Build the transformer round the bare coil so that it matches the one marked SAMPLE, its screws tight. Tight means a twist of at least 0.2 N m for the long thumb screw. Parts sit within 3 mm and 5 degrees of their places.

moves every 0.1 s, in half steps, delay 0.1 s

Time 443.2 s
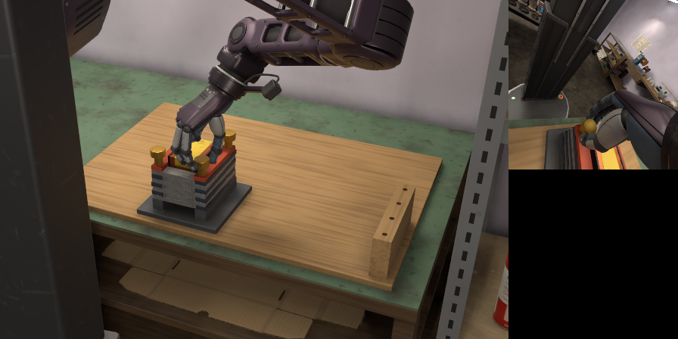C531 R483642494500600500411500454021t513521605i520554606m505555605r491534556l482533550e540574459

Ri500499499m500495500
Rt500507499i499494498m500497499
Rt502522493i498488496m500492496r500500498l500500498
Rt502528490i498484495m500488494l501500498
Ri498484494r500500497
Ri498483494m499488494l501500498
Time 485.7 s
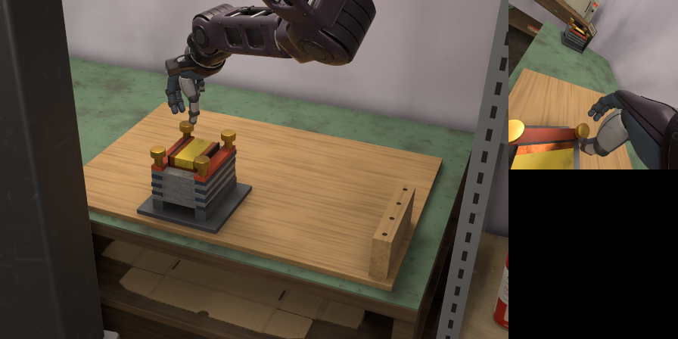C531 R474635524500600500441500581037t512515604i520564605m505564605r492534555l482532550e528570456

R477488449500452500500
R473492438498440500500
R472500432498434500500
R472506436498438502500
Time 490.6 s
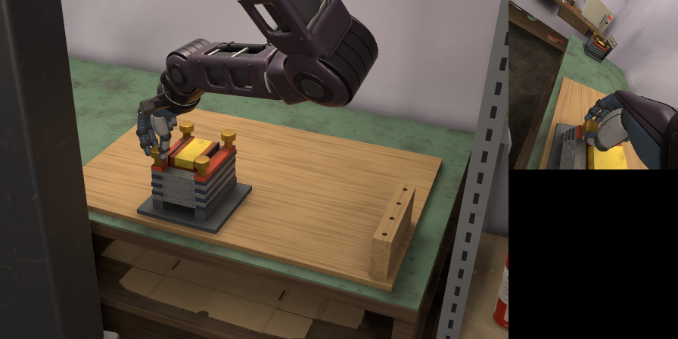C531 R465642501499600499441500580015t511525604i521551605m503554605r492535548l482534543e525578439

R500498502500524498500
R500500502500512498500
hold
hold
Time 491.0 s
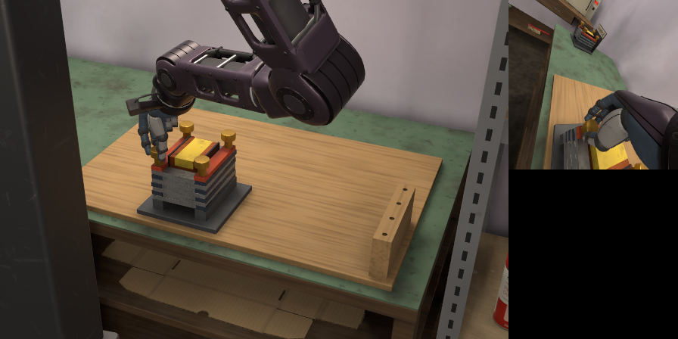C531 R465642501500600499450500587015t510525604i521551605m503554605r492536547l482535543e522580436

R500498502500516500500
R500498502500528500500t508534483m501482491
R500500502500522498500
hold
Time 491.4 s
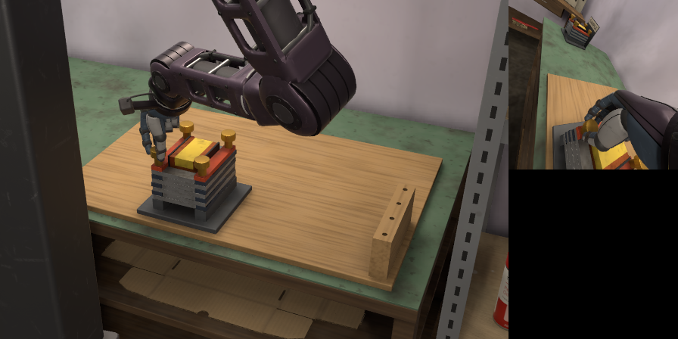C531 R465642501500600500462500592015t511525604i521551605m504554605r492536547l482535543e518583432

hold
R500498502500512500500
R500498502500522500500
R500500500500516500500
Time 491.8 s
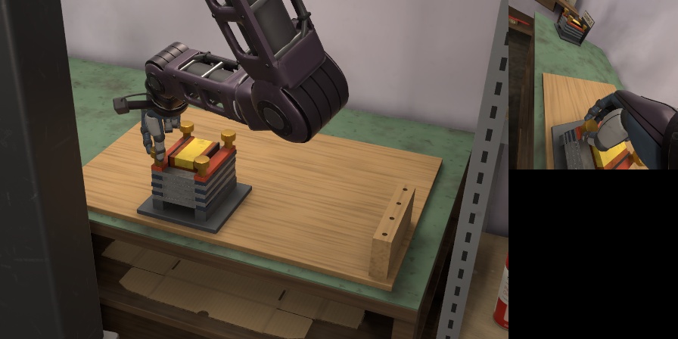C531 R465642502500600499470500595015t511525604i522551605m504554605r492536547l482535543e516584430

Ri495482492
hold
hold
R502498500t507527489i499485494m501486493
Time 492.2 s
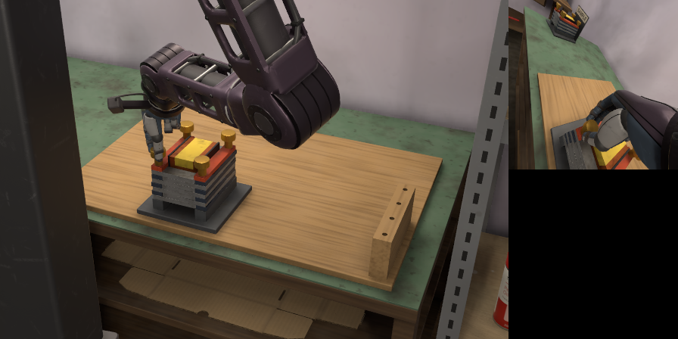C531 R464642502499600500472500596016t511524604i517552605m504554605r492536547l482535543e515585429

R502496500t502510497i501494498m501495498
R502494500t500499500i502500500m500501500
R500494500t499497500i500502500m499503500
R500492500t499495500i500504500m499505500
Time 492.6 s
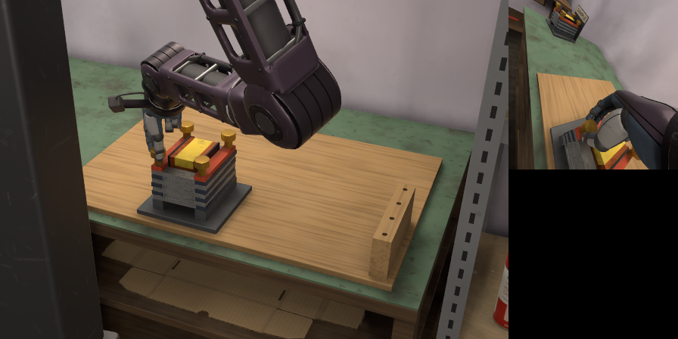C531 R465641502500600500472500596020t511523605i519554606m504555605r492536547l482535543e515585429

R498492500t500490499i500510499m500511499r500500503l500499503
R496488500500500500500t501492500i501510499m501507500r500499503
R496482500t502496500i501507500r500498506l501498505
R498480500i501502500m501500500r500500504l500500503
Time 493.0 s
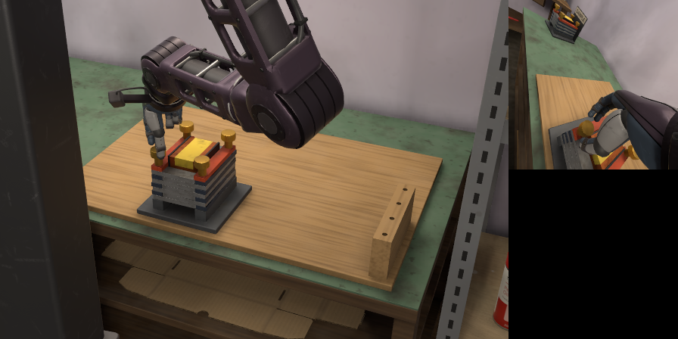C531 R465638502500600500473500596038t512514604i520565605m504564605r492535550l482534546e516584429

R498480500i500499500r500500503l500500503
R498488500r500500502l500500501
Ri500499500r500499503l501499502
hold
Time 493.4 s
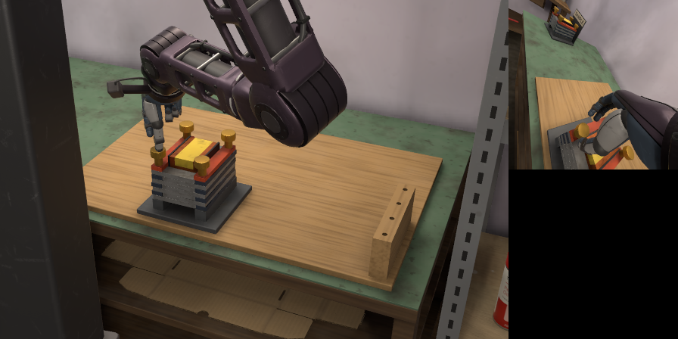C531 R465636502500600500472500596037t513515604i520564605m505564605r492534554l482533548e517584430

hold
R498500500500488500500t500503500i500499500m500499500
R498500500500472500500t501512498i499495499m500495499r500500498l500500499
R498502502500450500500t500505500i500498500m500498500r499500500l500500501e552466545
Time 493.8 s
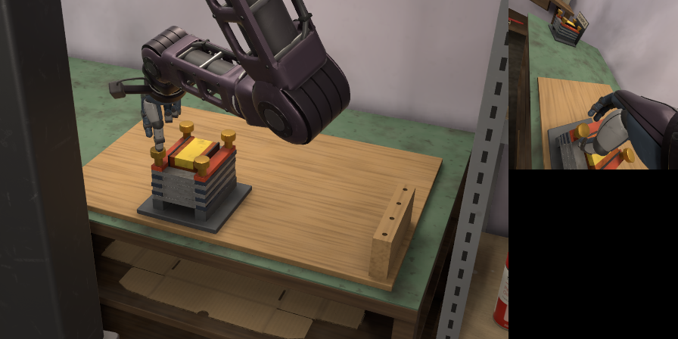C531 R465636501500600500463500593032t513518604i520562605m505563605r492534555l482533549e519583432

R498502502500432500500t501513497i500493499m500493498r500500498l500500499
R500504500498422500500t499495501i501501501m500500501r500500501l500500501
R500504500498416500500
R500504500498418502500i500503501
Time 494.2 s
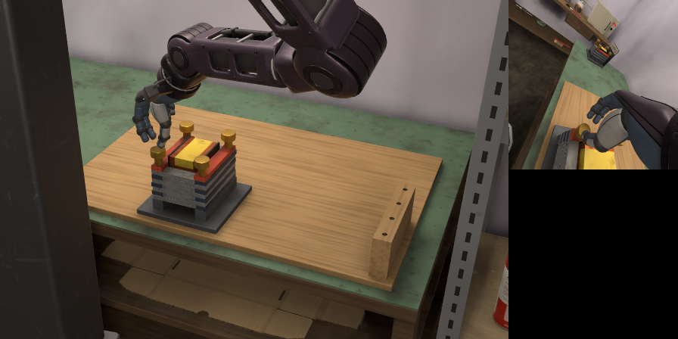C531 R465637501501600500420501560027t513521604i520560605m505560605r492534555l482533550e531572447

R500506502500426502500
R500514502500446502500
R498520502500466500500
R498520500498484500500
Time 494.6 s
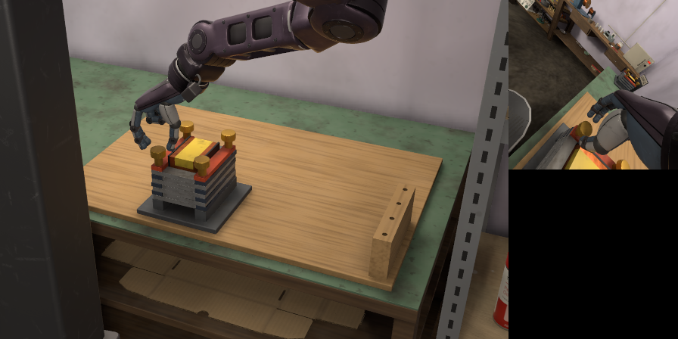C531 R465640502500600500403500523031t512517604i520561606m505561605r492534556l482533550e531565460

R496516498498494500500
hold
R498502498
hold
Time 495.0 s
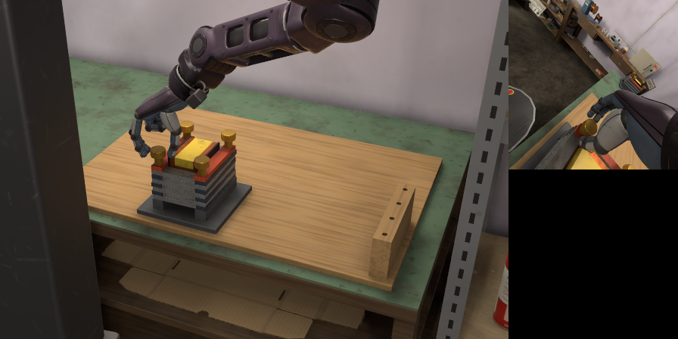C531 R465642502500600500402500521031t512517604i520561606m505561605r492534556l482533550e530565461

hold
Rt501506500i500494500m500495500
hold
Ri500494500m500495500
Rt500505500i500494500m500495500
Rt500499500i500494500m500495500
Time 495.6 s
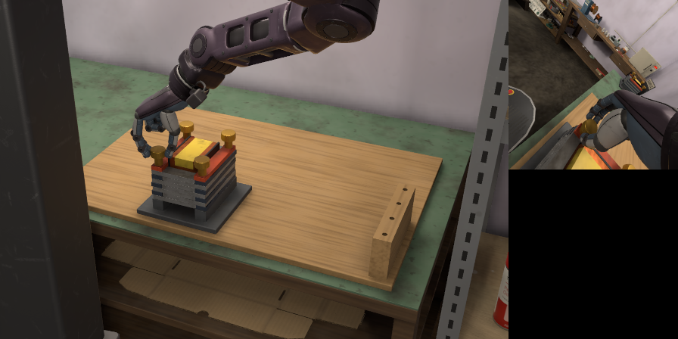C531 R465642502500600499402500521021t513522605i520555606m505556606r492534556l482533550e530565460

Rt500501499i500498499m500499499
Rt501515495i499493497m500493496r500500499l500500499
Rt503529489i498487495m500488494r500500497l500500498
Rt504536483i497482493m499483492l501500498
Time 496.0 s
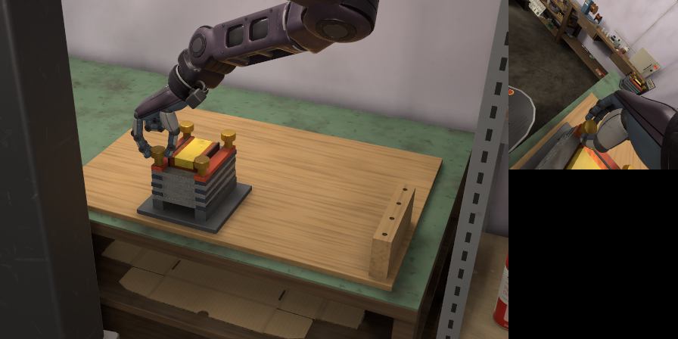C531 R465642502500600499402500521018t513523604i520553605m505554605r492534555l482533550e530565460

Rt504534484l501500498
Ri496482493m500483492r500500498l501501498
Rr500500498
Rr500500498l500500498
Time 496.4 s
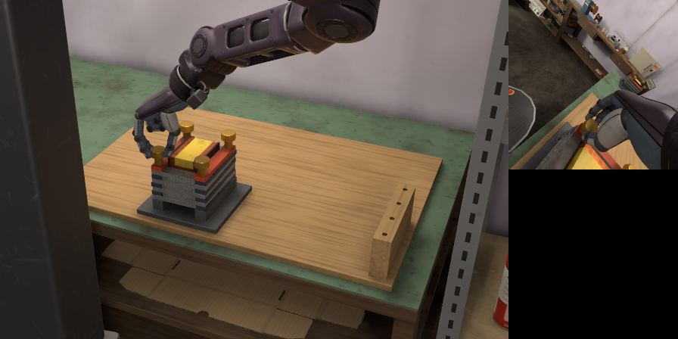C531 R465642502500600499402500521016t512525604i519553605m505554605r492534552l483533547e530565460

R498500500500504500500
R498500500500522500500t505534483r500500498l500500498
R498500500500540500500
R498500500500550500500
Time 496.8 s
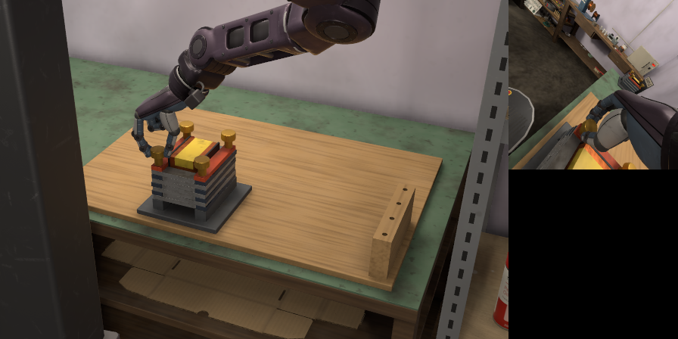C531 R465642502500600499405500531017t512524604i518553605m507554605r492534550l482533545e531567457

R498500500502552500500r500501498l500501498
R498500502502544498500
R500500502500534498500t511534483m497481491
R500500504500524500500
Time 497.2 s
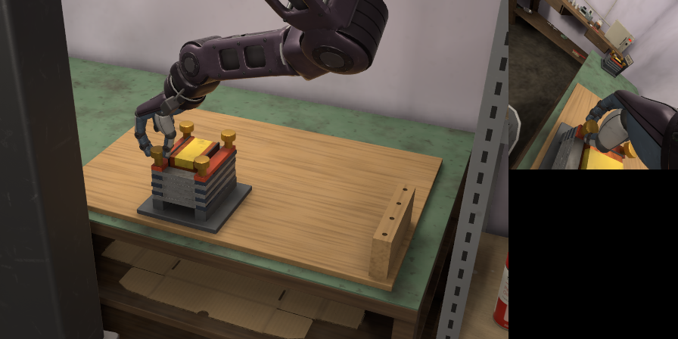C531 R465642501500600500419500558016t507525604i519551605m507555605r492534548l482534543e530572449

R500500504500516500500t514534483r499501499l500501500
R500500504500512500500
R500500504500510498500
R500500504500510498500
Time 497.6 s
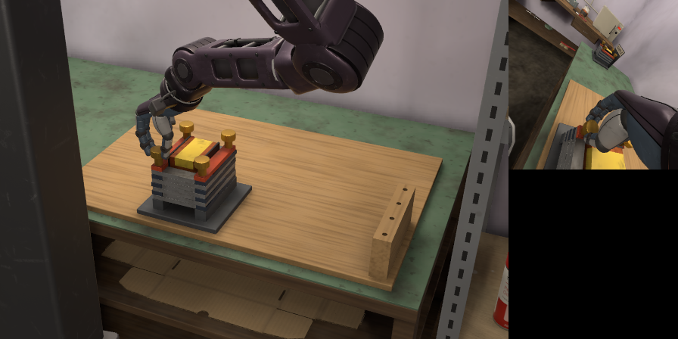C531 R464642501499600499427500569016t508524604i519551605m505555605r492535547l482535543e528575444

R500500502500510500500
R502500502500510500500
R500500502500512500500t513535482m499482491r500501500
R500500502500512498500
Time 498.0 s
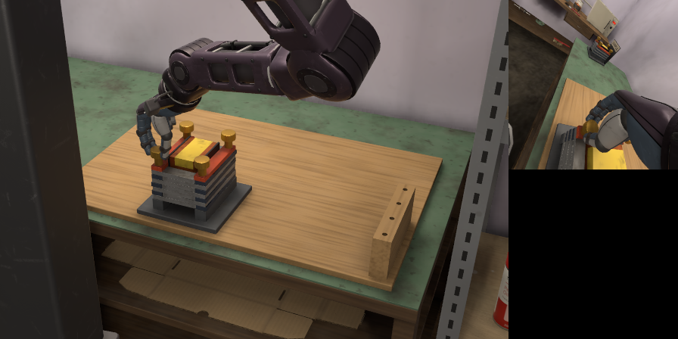C531 R464642501499600499433500574016t508524604i519552605m505554605r491535547l482535543e526577441

R500500502500510498500
R500500502500510500500
R502500504500512500500
R500500502500512498500t513535482m502483492
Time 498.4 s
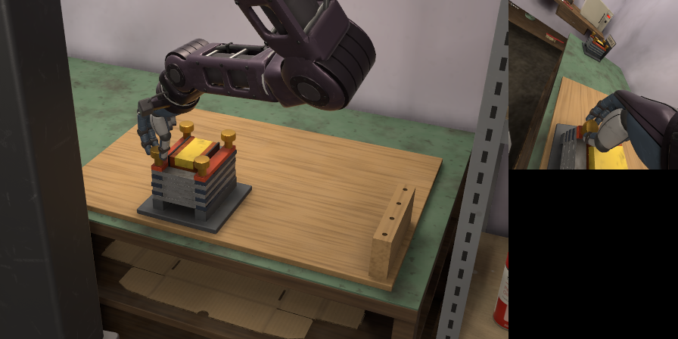C531 R465642501499600500439500579016t510525604i518552605m502554605r491536547l482535543e525578439

R500500502500510498500
R500500502500510500500
R500500502500512500500
R498500500500512498500m499482491
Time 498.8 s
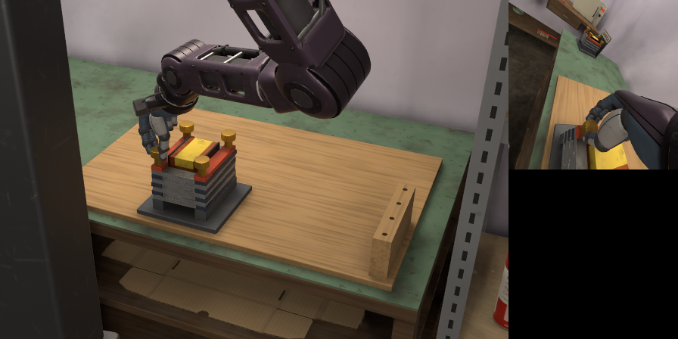C531 R465642502499600500445500584016t511524604i519552605m506554605r491536547l482535543e523580437

R498500500500510498500
R498500500500500500500
Rt512535482i498481492m496481490
R496500498
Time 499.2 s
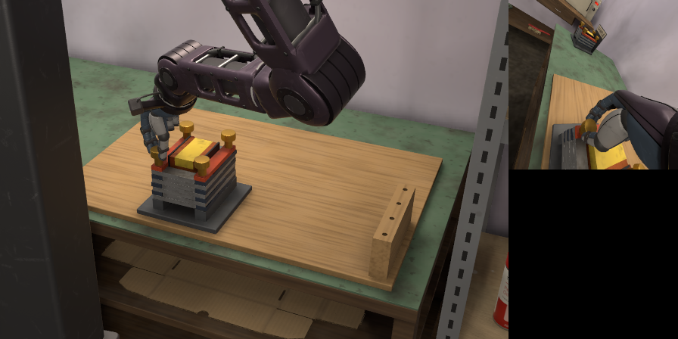C531 R465642502500600500447500585017t512524604i519553606m509554605r491536547l482535543e523580436

hold
hold
R494500496500512500500
R492500496500522500500
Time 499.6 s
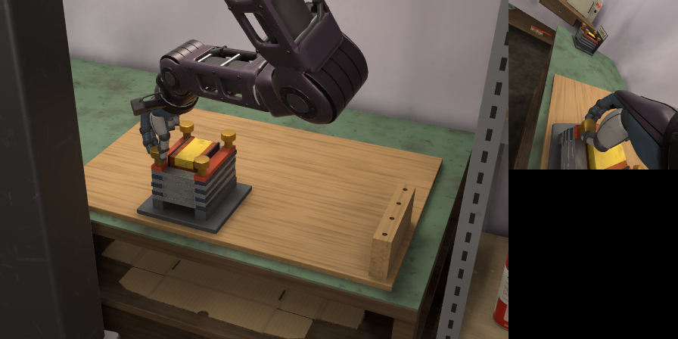C531 R465642502500600500450500587017t513524604i521553605m509554605r491536547l482535543e522581435

R492500494500516500500
Rt513535481i496482492m495480489
R492500496498502500500
hold
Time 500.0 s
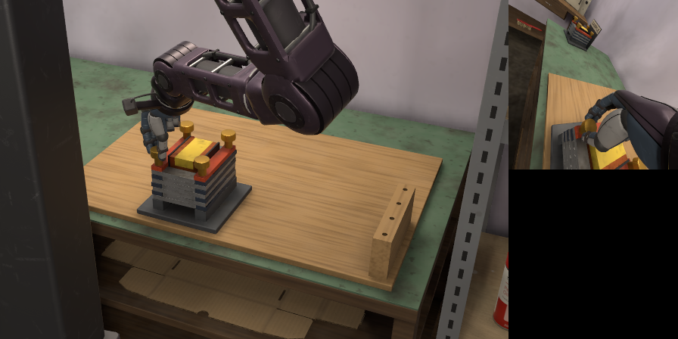C531 R465642502500600500456500590016t511524604i522552605m506554605r491536547l482535543e520582433

Rt514535481m498482491
Rt511527489i496487495m499486494
Rt504510498i498495499m499495499
R492496496t499499500i500501500m498501500
Rt500497500i501503500m499503500
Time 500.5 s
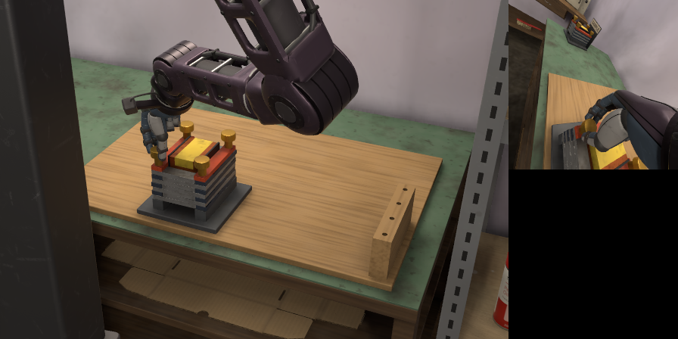C531 R465642502500600500456500590018t511523604i521553606m506555605r491536547l482535543e520582433

R494496498t501496499i501505499m500504499
R496494498t502490499i499511499m500510499r500500501l500498502
R498492500t501492500i499509500m500510500r500498505l500499502
R500488500t501495500i498506500m500505500r500499504l500498505
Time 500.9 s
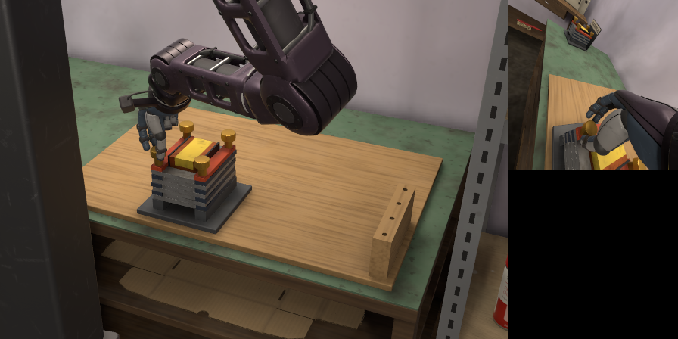C531 R464640501500600499457501590035t512515604i521562605m506564605r492535549l482534544e520582433

R500482502t500500501r500497504l500499503
R498480502i499500500m500498500r500498503l500500501
R496480500r500499503l501500501
hold
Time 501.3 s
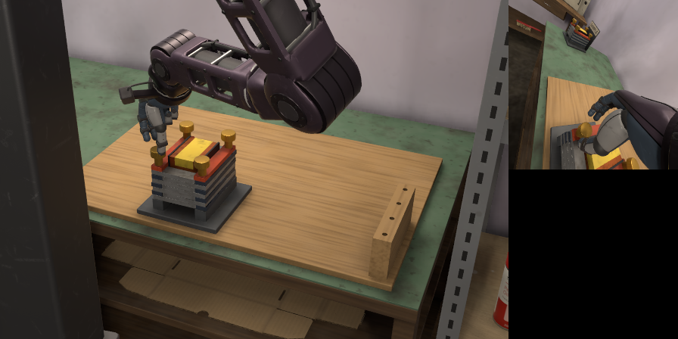C531 R465637501500600500457500590037t512515605i520564605m506564605r492533553l481533547e521582433

R498496500l500500501
Rr500501501l500500501
Rl500500501
R500500502500498500500l500500501
R503496512500492500500l500500501
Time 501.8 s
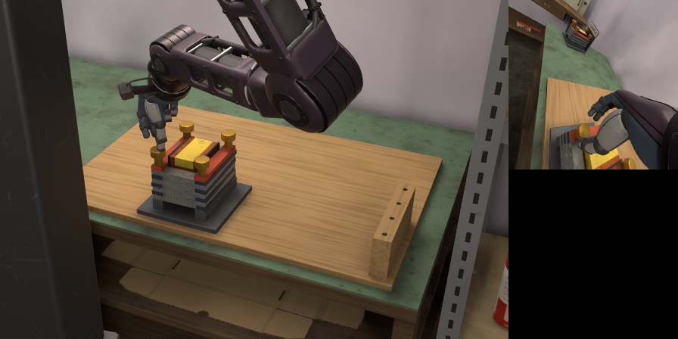C531 R465636501500600499456500590036t512515605i520564605m506564605r492534555l482533549e521581433

R508492527500484500500
R519492551500472500500
R526496570500460500500
R529500580500454500500
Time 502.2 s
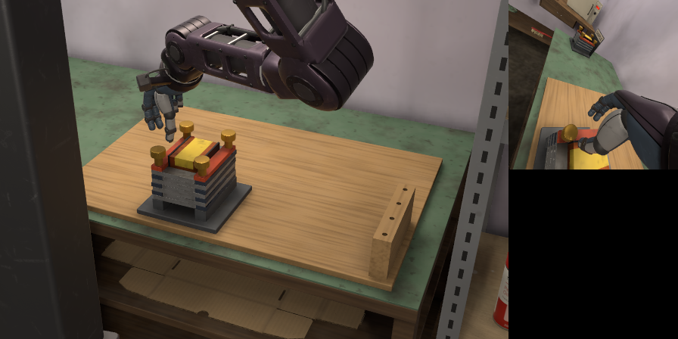C531 R467635509500600500443500582036t512515605i520564605m506564605r492534555l482533549e525578440

R530502578500454500500
R525504562500464502500
R516506539500478502500
R505502516500490500500
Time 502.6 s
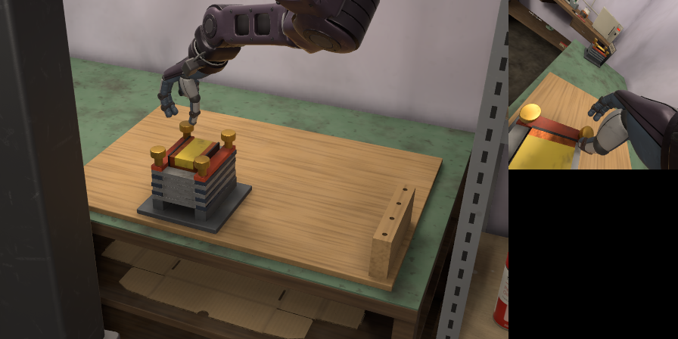C531 R474636524500600499421500561036t512515605i520564605m506564605r492534555l482533549e528567461

R500500504
hold
hold
hold
R498504500t500501499
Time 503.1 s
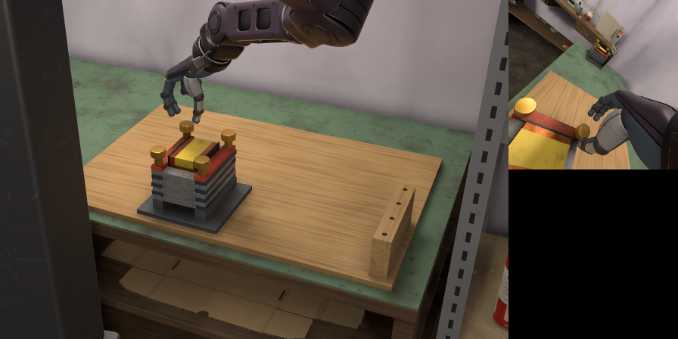C531 R474636525500600499420500560036t512515605i520564605m506564605r492534555l482533549e528567462

R498510500t501507499i500498500m500498500
R498520500t500502500i500497500m500497500
R498524500t501508499i500496500m500497500
R498522500502500500500t500499500i500501500m499500500
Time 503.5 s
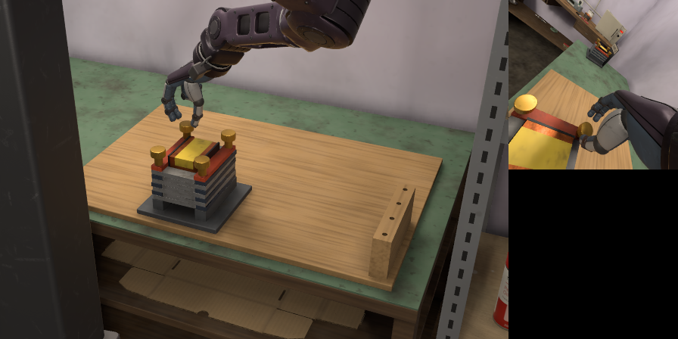C531 R474639525500600499420500560030t513519604i520562605m506562605r492534555l482533549e526568462

R498514500i500500501m500500501
R500506500t499496500i500501500
hold
Rt500499501
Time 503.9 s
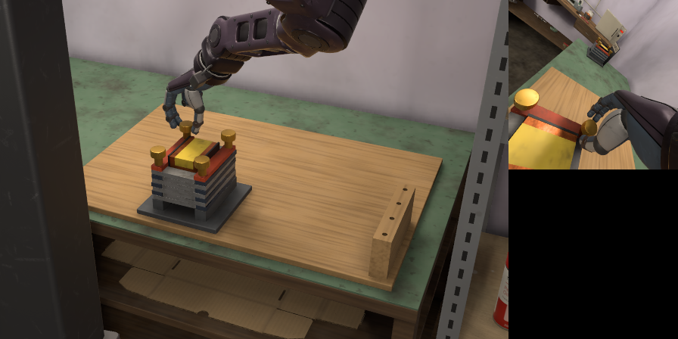C531 R474642525500600500420500560032t512517604i520561605m506561606r492534555l482533549e525569462

R498500500
Rt500504500i500496500m500494499
Rt500506500
Rm500494500
Rt500504500i500496500m500495500
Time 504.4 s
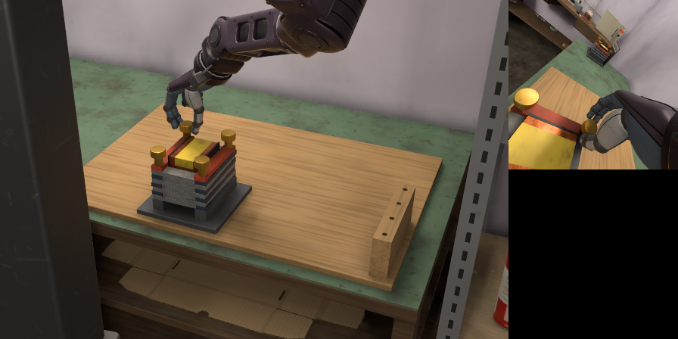C531 R474642525500600500420500560024t513521605i520558605m506556605r492534555l482533549e525569462

Rt500499500i500496500m500495500
Rm500499500
Ri500496500
R498500498i500496500
Ri500496500m500500499
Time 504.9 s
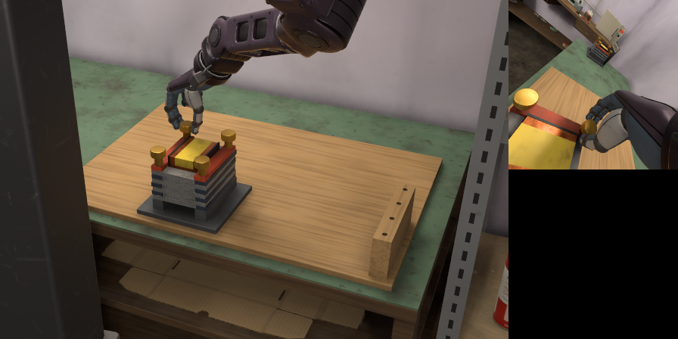C531 R474642525500600500420500560022t512520605i520554605m506555606r492534555l482533549e525569462

Rt501514496i499495498m499492497r500500499
Rt502525492i498490496m499487495r500500497l501500498
Rt503527490i498489495m499486494
Ri498488496
Rt503525491r500500498l500500498
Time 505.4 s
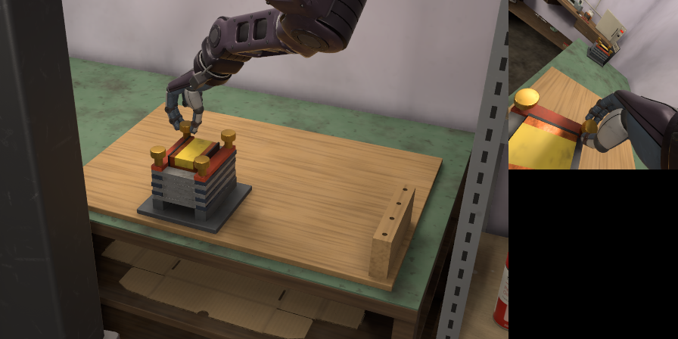C531 R474642525500600500420500560017t512523604i520552605m505553605r492534552l482533547e525569462

Rr500500498
Rr500500498l500500498
hold
R498500500500504498500r500500498l501501498
R498500498500522498500
R496500498500540500500
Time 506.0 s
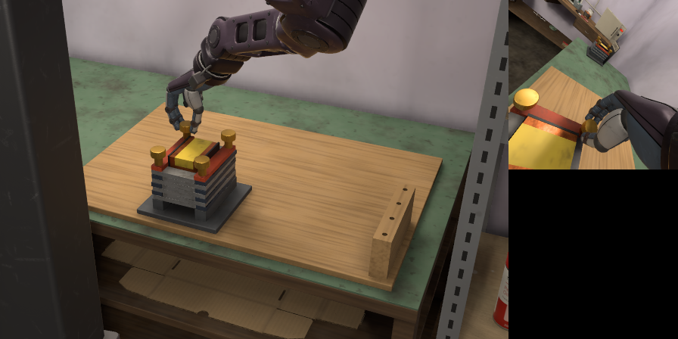C531 R474642525500600500424500565017t511523604i520552605m505553605r492534549l482534544e525570461

R498500500500550500500r500501498l500500499
R498500500500550500500t506528489i497487495m499484493
R498500500500546500500t508531486i497486494m499483491l499501499
R500500500500538500500t509534484i497485493m499481490r500501499
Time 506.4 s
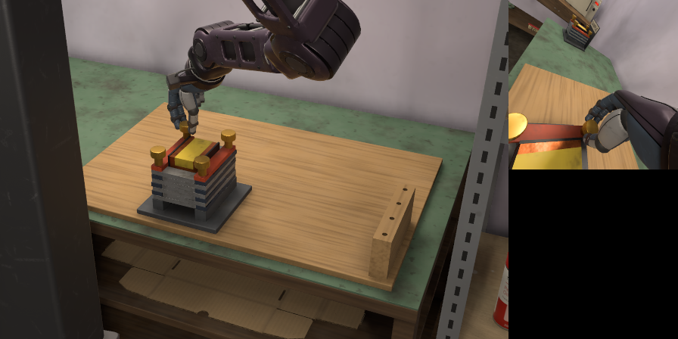C531 R474642525500600500451500587016t508524604i520551605m504554605r492535548l482534543e521577453

R500500502500532500500t510534484
R500498500502530498500
R500498500502522498500t511533484i497484493r499501499
R498498502500516498500
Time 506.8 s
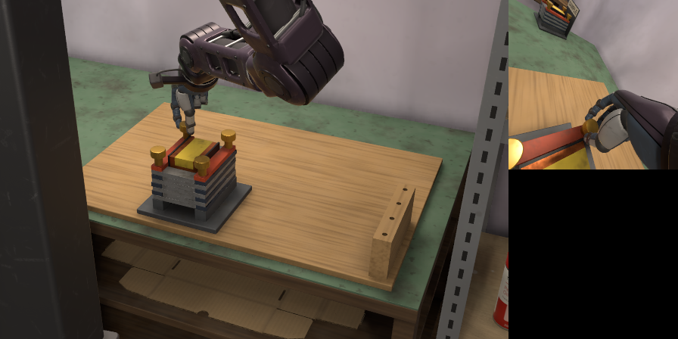C531 R474642525500600500470500595013t508525603i521552605m499551604r492535547l481535543e516581448

R498498502500512500500
R498498502500510500500
R498498502500510500500i495482492
R498498502500512500500
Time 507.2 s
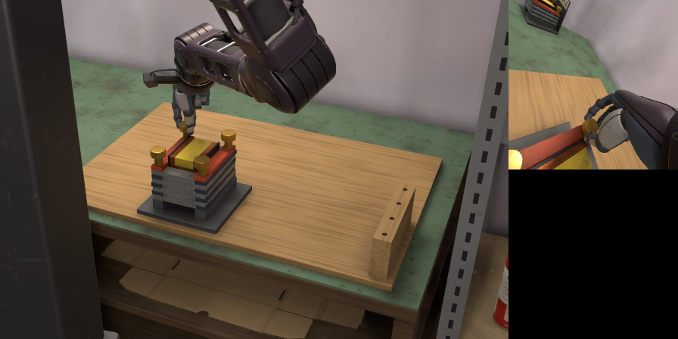C531 R474642525500600500477500597013t508526603i522551605m499551604r491536547l481535543e514582446

R498498502500512500500
R498498502500512498500
R498498502500510498500
R498498502500510500500t512532484i495481491m505483491
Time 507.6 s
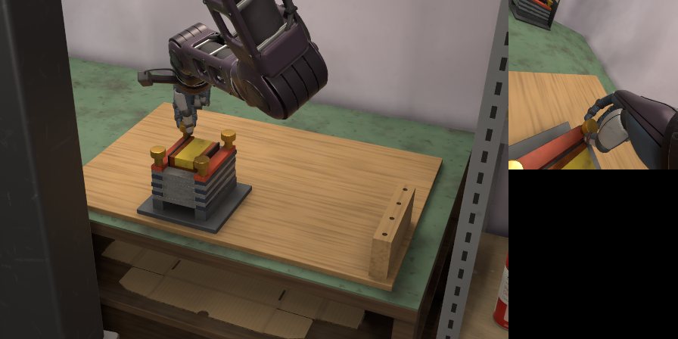C531 R474642525500600500484500599013t508525603i522551605m499551604r491536547l481535543e512584446

R498498500500510500500
R500498500500512500500
Rt512533484i503481493m503485493
Rt510534483m503488493
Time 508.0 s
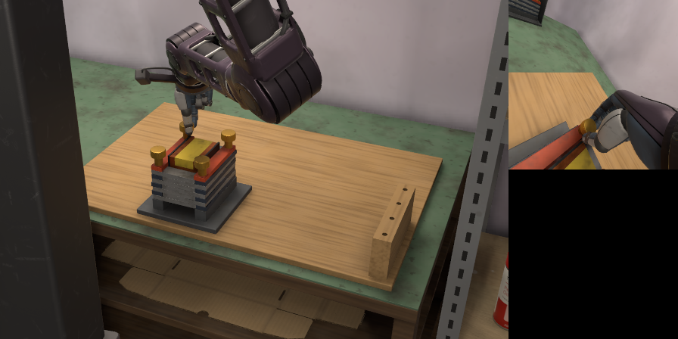C531 R475642525500600500491500600014t511524604i514554605m501547603r491536547l481535543e510585444

hold
R488500497500500500500t507533483i500477490m503494496
Rt504532484m500495497
Rt502532484m499496498
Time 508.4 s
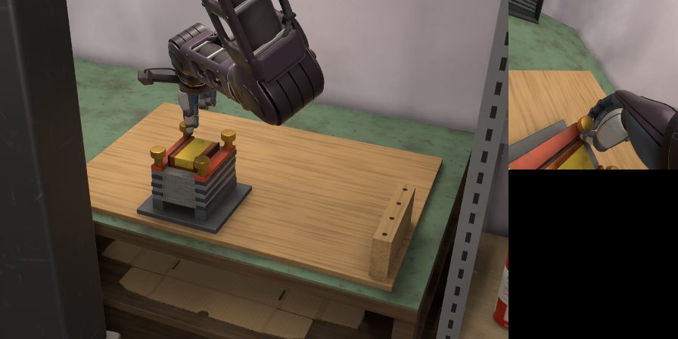C531 R476642525501600501492500600012t515525604i523554605m505545602r491536547l481535543e510585444

Rt502525490i494481492m500497499
R482498497t502509498i495494499m500499500
R482496497t503498500i499502500m501500500
R482494497t503497500i500504500m501503500
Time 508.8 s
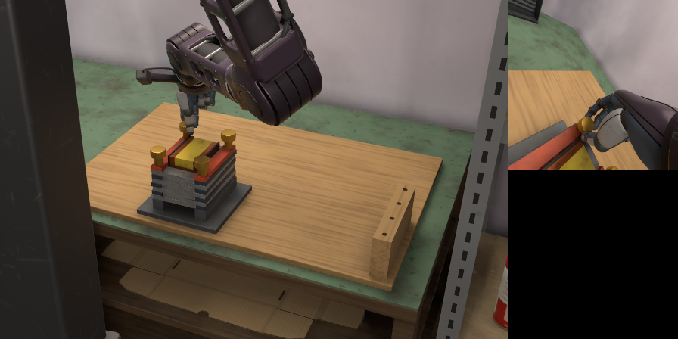C531 R476642525501600500493500600014t512524604i522555606m504546602r491536547l481535543e510585444

Rt503495500i500505500m501505500
R482492497t501490500i499511499m501516501r500499503l501498502
R484490497t499490500i498507500m501518502l500499502
R494488496t498494500i498504500m501517501r500498506l500499504
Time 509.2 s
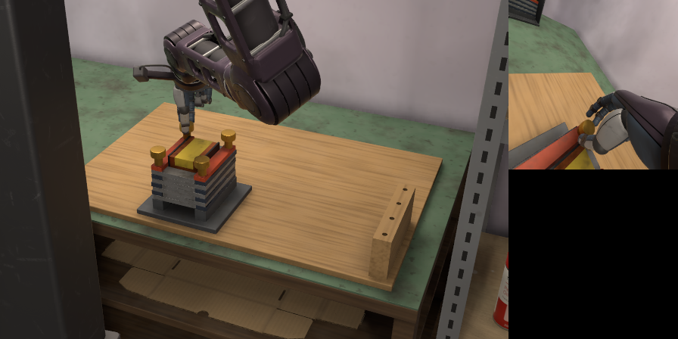C531 R474640525500600500492500600034t515515604i522564605m505560604r491535549l482534544e510585445

R500484496t498499500i498499500m500506501r500499503l500499502
R502480498t499502501m500499501l501498503
R500480500r500500502l501499503
Rt500502500l501500503
